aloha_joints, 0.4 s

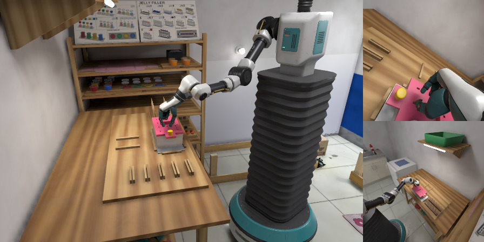R joints 42 -6 49 -29 -57 42, 674 -219 137, 8 0 -100, 86 -50 7, 9, tips 15 30 124, 15 63 125, 6 44 74, -10 40 66, -21 39 59. Torso joints 455. Base. Camera 1268 723 630, -54 -74 -39, -81 59 -2
[0.739, -0.110, 0.847, -0.508, -0.996, 0.736, 0.09, 0.015, 0.030, 0.124, 0.015, 0.063, 0.125, 0.006, 0.044, 0.074, -0.010, 0.040, 0.066, -0.021, 0.039, 0.059, 0.455, 0.000, 0.000, 0.000]

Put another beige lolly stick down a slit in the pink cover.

[0.662, -0.052, 1.085, -0.387, -1.123, 0.602, 0.08, 0.015, 0.030, 0.124, 0.015, 0.063, 0.125, 0.006, 0.044, 0.074, -0.010, 0.040, 0.066, -0.021, 0.039, 0.060, 0.455, 0.000, 0.000, 0.000]
